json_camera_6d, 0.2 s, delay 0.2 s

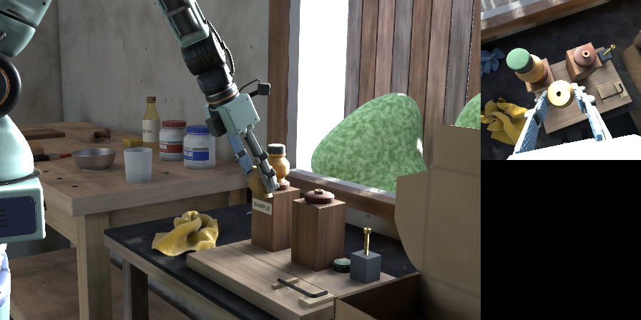R 42 40 1193, 40 86 33, 50 9 -86, 53. Base. Camera 1260, 1 -98 -19
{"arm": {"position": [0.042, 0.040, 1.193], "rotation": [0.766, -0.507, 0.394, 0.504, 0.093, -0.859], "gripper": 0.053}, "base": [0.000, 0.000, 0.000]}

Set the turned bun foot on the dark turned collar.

{"arm": {"position": [0.121, -0.003, 1.167], "rotation": [0.794, -0.499, 0.347, 0.430, 0.058, -0.901], "gripper": 0.042}, "base": [0.000, 0.000, 0.000]}
